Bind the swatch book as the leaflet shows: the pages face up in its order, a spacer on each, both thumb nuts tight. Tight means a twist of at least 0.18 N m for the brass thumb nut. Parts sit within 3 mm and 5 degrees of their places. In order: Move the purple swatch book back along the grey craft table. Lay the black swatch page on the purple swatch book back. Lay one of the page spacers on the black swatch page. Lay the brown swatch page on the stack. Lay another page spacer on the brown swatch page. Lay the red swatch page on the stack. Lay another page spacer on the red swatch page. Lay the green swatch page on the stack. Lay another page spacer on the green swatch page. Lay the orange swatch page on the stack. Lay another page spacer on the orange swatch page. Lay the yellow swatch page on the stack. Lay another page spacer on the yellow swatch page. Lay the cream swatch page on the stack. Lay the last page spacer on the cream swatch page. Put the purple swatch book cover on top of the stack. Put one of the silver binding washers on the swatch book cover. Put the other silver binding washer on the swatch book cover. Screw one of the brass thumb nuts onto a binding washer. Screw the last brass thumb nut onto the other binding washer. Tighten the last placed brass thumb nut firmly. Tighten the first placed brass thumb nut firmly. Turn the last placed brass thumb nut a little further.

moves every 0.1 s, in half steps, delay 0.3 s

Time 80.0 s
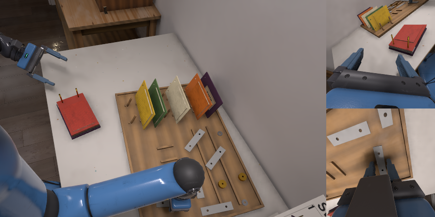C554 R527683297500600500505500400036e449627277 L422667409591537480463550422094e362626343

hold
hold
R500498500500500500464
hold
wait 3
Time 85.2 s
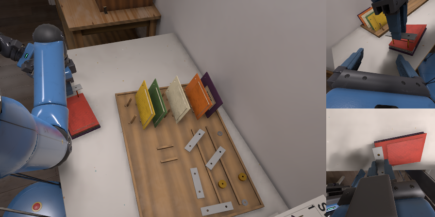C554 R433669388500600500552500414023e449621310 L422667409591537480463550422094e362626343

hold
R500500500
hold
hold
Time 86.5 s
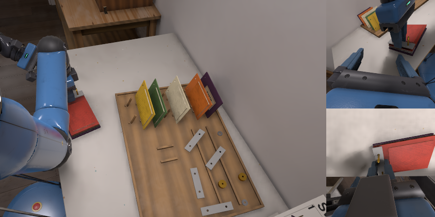C554 R433680387501600500552500415023e449621309 L422667409591537480463550422094e362626343

hold
R501498498500500500515
R501498498500500500509
hold
R500500500
hold
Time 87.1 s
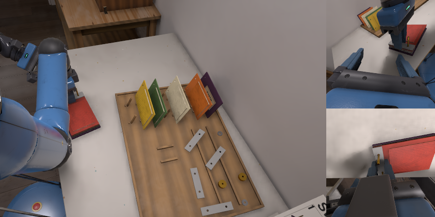C554 R433680387501600500552500415023e449621309 L422667409591537480463550422094e362626343

hold
hold
hold
R500482500
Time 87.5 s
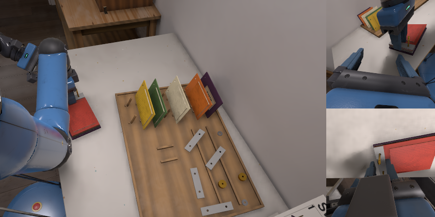C554 R433680387501600500552500415032e449621309 L422667409591537480463550422094e362626343

R500452500
R502438501504498501500
R508442501508492503500
R520458503513484505500
R535474504520478505500
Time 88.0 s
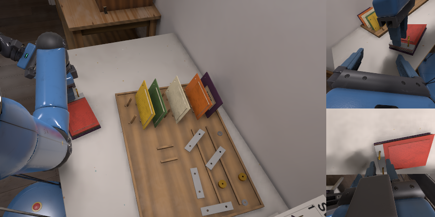C554 R433672388500600502553501415032e449621309 L422667409591537480463550422094e362626343

R548484502523476506500
R559486502523476506500
R565486502524476504500
R568484499526476505500
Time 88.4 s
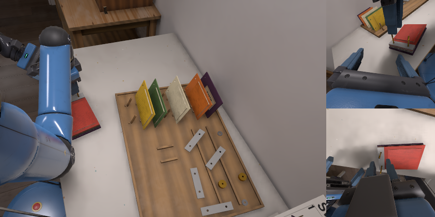C554 R440665388495599515565515425032e452624302 L422667409591537480463550422094e362626343

R572484496526476505500
R574484494527478503500
R575484492527478501500
R575484491527478501500
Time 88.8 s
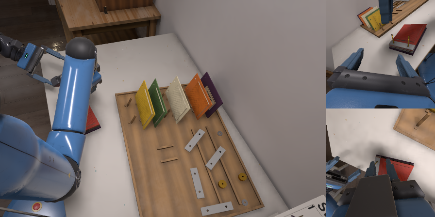C554 R453662388487595530575529440032e456625294 L422667409591537480463550422094e362626343

R574482488529480502500
R573484485529480502500
R572484483530482500500
R571484478530484498500
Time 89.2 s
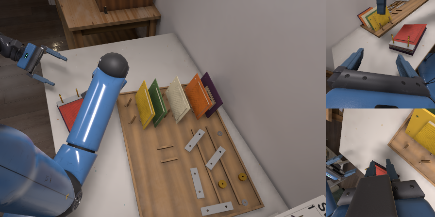C554 R470658386479586547583541462032e457627286 L422667409591537480463550422094e362626343

R572484477530484498500
R573484473531484496500
R576486470532486494500
R579488468532488494500
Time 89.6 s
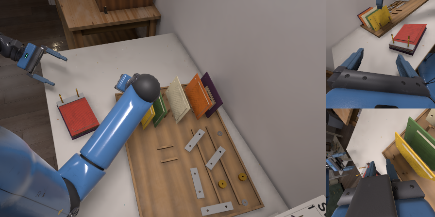C554 R489654381470571564587548487032e458627282 L422667409591537480463550422094e362626343

R583492468532488492500
R590500468531490492500
R589502470529490489500
R581498474530490487500
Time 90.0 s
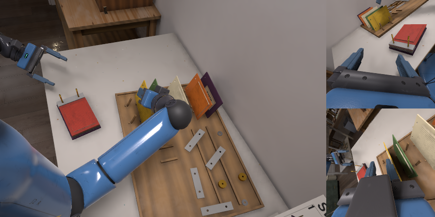C554 R504651375466557575589546505032e460627283 L422667409591537480463550422094e362626343

R554504485522492491500
R513524500510496495500
R489528507
R490514505
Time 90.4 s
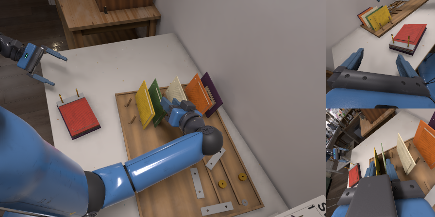C554 R523652369463540584591535523032e472625286 L422667409591537480463550422094e362626343

hold
hold
hold
R491518507500500500492
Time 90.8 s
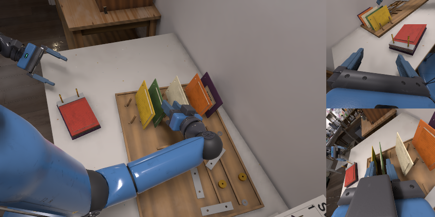C554 R522655370463539584591534524032e472625286 L422667409591537480463550422094e362626343

R481536517
R476544521
R476546521
R479542516
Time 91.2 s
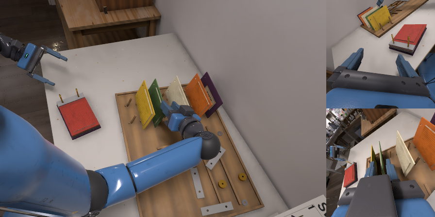C554 R520659372463539584591534524032e471625286 L422667409591537480463550422094e362626343

R483532511
R492516506
R497504501
hold
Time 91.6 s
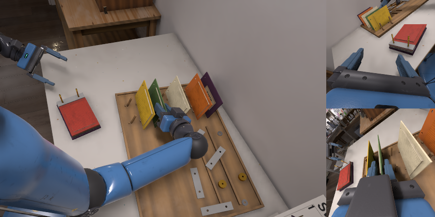C554 R515668375463539584591534524024e470625287 L422667409591537480463550422094e362626343

hold
R500500500500500500476
hold
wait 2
R502494501
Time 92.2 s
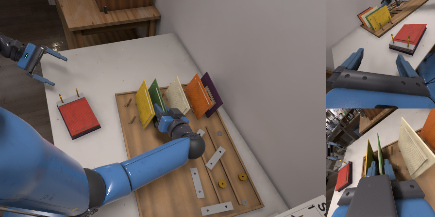C554 R515669376463539584591534524022e470625287 L422667409591537480463550422094e362626343

R512466502
R521438505
R527420507
R529412508499500502500
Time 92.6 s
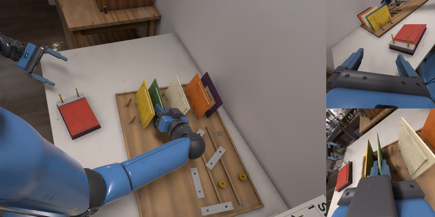C554 R515668376463539584591534524011e470625287 L422667409591537480463550422094e362626343

R517420506499500510500
R494436504497498520500
R453454500493496527500
R415474495491494531500
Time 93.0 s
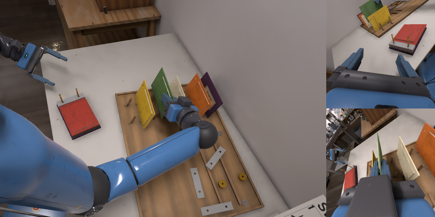C554 R521650377463540584590536524011e474624289 L422667409591537480463550422094e362626343

R397498491491494533500
R395514491490494535500
R403524491490492535500
R412530490490490535500
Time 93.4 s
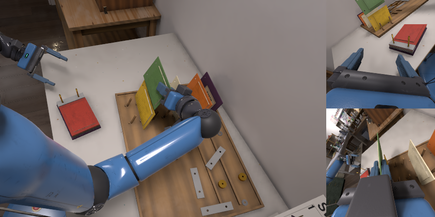C554 R509642377452536580580555523011e468626286 L422667409591537480463550422094e362626343

R419532488488490534500
R422530487486490533500
R425528484486490533500
R426526482486490533500
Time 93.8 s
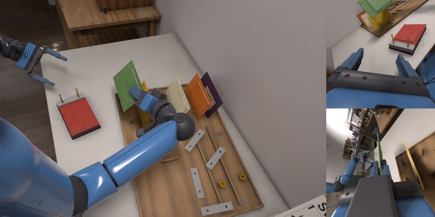C554 R487648375439528574561576521011e460627282 L422667409591537480463550422094e362626343

R426526480484490533500
R431524480484490533500
R434522477484490533500
R438520478485490531500
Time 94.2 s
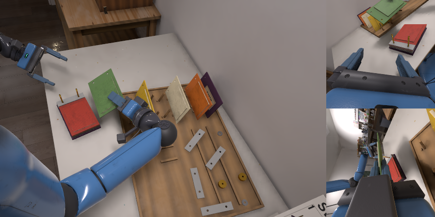C554 R473653372429520567541590517011e456627279 L422667409591537480463550422094e362626343

R447518481485492531500
R457518483484492528500
R474524489489494519500
R491526497495498509500
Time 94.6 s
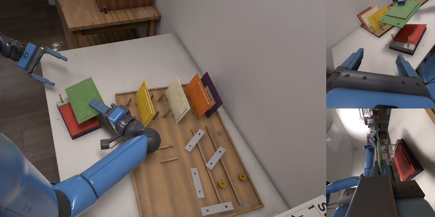C554 R456659367420508559514599506011e453627276 L422667409591537480463550422094e362626343

R498516499
hold
R500500500500500500500
hold
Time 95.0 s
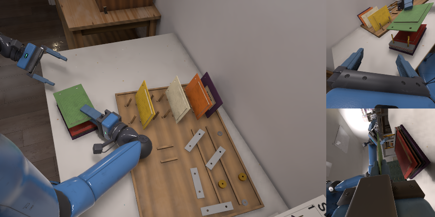C554 R451664365417501556501600499011e454627277 L422667409591537480463550422094e362626343

hold
hold
hold
hold
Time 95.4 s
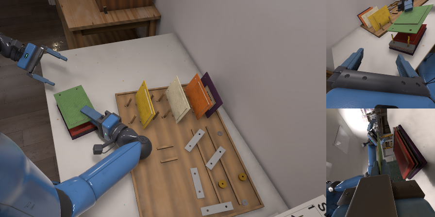C554 R451664365417502556501600499011e454627277 L422667409591537480463550422094e362626343

hold
R497504503
R495508509
R496510511
R497510509498500499500
R495506507
R497506503
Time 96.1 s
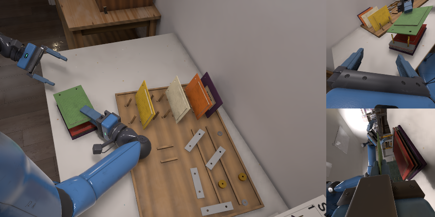C554 R451665366417501556501600499011e455627278 L422667409591537480463550422094e362626343

R497506501
R499506502
R499506502496500499500
R499504502494500498500
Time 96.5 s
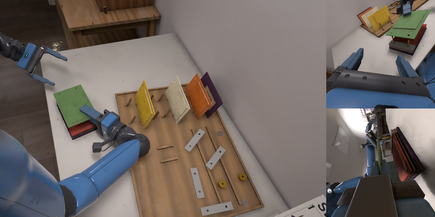C554 R450667368417501556501600499011e456627280 L422667409591537480463550422094e362626343

R500504500495500496500
hold
hold
R500500500
